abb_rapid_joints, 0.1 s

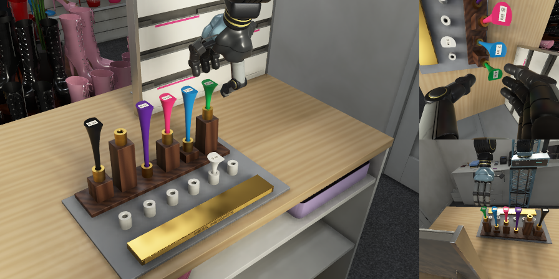R joints 20 36 8 96 -1 25 -21, 851 -170 256, 40 -1 -92, 91 14 39, 57, tips 0 -41 176, 30 39 178, 0 40 178, -30 39 178. Torso joints 667. Camera 34 353 736, 70 -44 -57, -51 -86 3
MoveAbsJ [19.8,36.4,8.5,95.6,-0.7,25.4,-21.5], vmax, fine, tool0;
g_MoveTo 57.4;
Set_thumb [0.0,-41.2,176.1];
Set_index [30.3,39.3,177.8];
Set_middle [0.0,39.6,177.9];
Set_ring [-30.3,39.0,178.1];
Set_torso [666.5];

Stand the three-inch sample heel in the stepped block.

MoveAbsJ [21.2,32.5,9.4,102.6,0.0,22.7,-22.1], vmax, fine, tool0;
g_MoveTo 58.2;
Set_thumb [0.0,-41.7,176.1];
Set_index [30.3,40.0,177.9];
Set_middle [0.0,40.0,177.9];
Set_ring [-30.3,39.4,178.1];
